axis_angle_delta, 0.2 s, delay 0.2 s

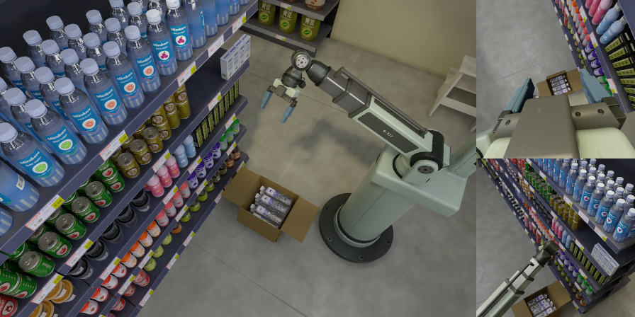R 278 -581 1108, 56 -12 -82, -19 -98 2, 94. Camera 1020 -268 2028, -45 -29 -84, -53 85 -1

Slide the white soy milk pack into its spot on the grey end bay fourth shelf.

position: -9.6 -3.4 -0.1; rotation: -0.23 -0.94 -0.24 5.3
